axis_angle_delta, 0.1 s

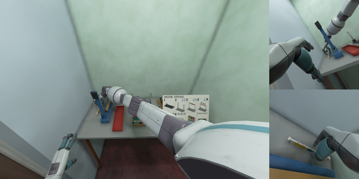R 956 -165 41, 12 -6 -99, 68 73 4, 14, tips 22 34 153, 23 82 155, 8 54 93. L 538 100 147, 70 -32 -64, -58 27 -77, 119, tips 21 14 152, 30 -130 154, 6 -130 154. Base. Head -35 33. Camera 111 -51 742, 69 -48 -54, -57 -82 0

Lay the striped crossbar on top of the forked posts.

right position: 0.1 -0.1 -1.0; rotation: -0.71 -0.52 -0.48 0.1; gripper: 0.7; thumb: 0.0 0.4 0.0; index: 0.1 -0.6 0.0; middle: 0.0 0.0 0.0
left position: 0.0 0.0 0.0; thumb: 0.0 0.0 0.0; index: 0.0 0.0 0.0; middle: 0.0 0.0 0.0
base: 0.0 0.0 0.0
